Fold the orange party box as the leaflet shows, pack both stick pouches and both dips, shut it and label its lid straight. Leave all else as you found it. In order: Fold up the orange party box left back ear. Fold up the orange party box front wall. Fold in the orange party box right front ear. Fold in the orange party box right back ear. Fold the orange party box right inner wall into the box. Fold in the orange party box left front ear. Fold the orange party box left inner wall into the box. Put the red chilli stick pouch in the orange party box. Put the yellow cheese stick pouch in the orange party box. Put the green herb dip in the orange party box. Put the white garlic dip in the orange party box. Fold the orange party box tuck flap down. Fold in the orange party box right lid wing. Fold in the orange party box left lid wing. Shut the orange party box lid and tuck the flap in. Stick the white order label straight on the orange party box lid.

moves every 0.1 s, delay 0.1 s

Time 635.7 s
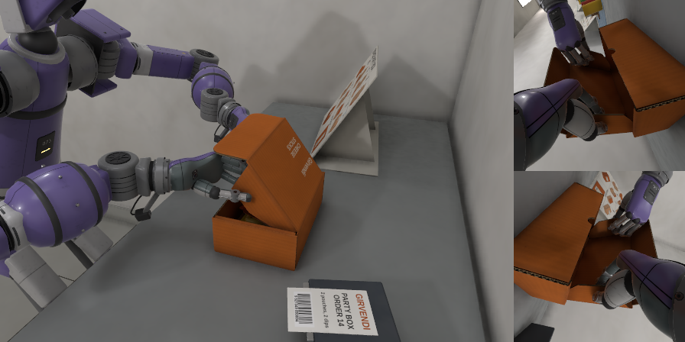C529 R496592391586517451551482584000t515543623i522555625m505557624r488559621e393580338 L514591441595523480516516597000t516460623i523448624m506447626r488445620e457571546

R503515498492496490500 L503517503497500483500
R502512497492495493500 L503515504500502486500e489519501
R501507498495497496500 L502510503501502492500r500502499
hold
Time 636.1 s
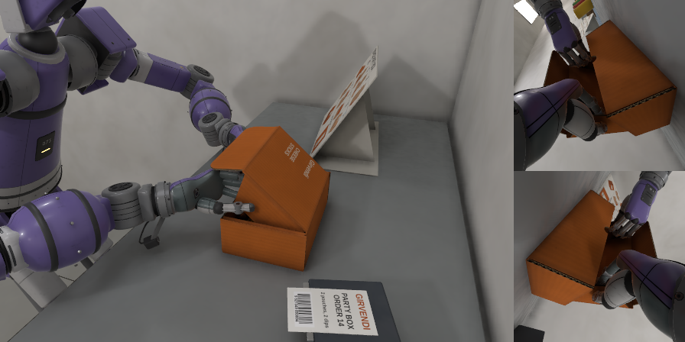C529 R497597391590501456544485589000t516543623i522555625m505557624r487558621e389587340 L515596442598501478521515597000t516460623i523448624m506447626r488444621e452584546

hold
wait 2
L500500500500500500500
hold
hold
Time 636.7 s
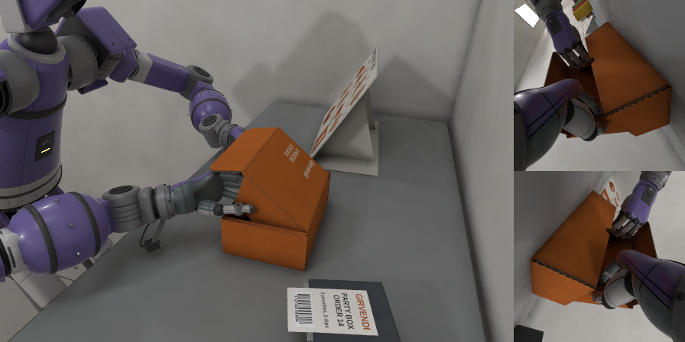C529 R497597391590500456544485589000t516543623i522555625m505557624r487558621e389588341 L515597442597500478522515596000t516460623i523448624m506447626r488445620e451584546

hold
Lt502480491i498511495m499510494
Lt501491497i499504498m499504498r500501500
Lt500501500i500499500m501500500r500499500
Lt500501500m501499500
Lt500501500i500498500m501498500r500498500
Lt500501500i500497500m500497500r500497500
